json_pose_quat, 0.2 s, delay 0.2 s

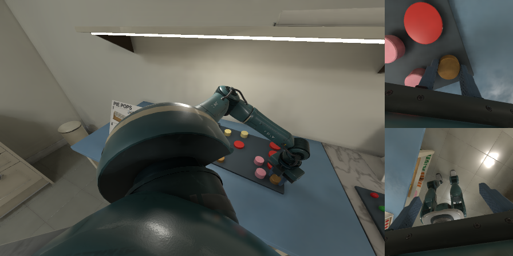R 327 -131 403, 0 0 -100, 0 -100 0, 110. L 495 288 34, 10 3 -99, 19 -98 -1, 39. Base. Head 75 39. Camera 51 83 571, 20 76 -62, 97 -25 0
{"right": {"position": [0.327, -0.131, 0.403], "rotation": [0.001, -1.000, 0.000, 0.000], "gripper": 0.110}, "left": {"position": [0.495, 0.288, 0.034], "rotation": [0.012, -0.994, -0.095, -0.049], "gripper": 0.039}, "base": [0.000, 0.000, 0.000], "head": [1.316, 0.674]}

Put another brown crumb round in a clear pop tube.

{"left": {"position": [0.495, 0.288, 0.038], "gripper": 0.035}, "head": [1.314, 0.674]}
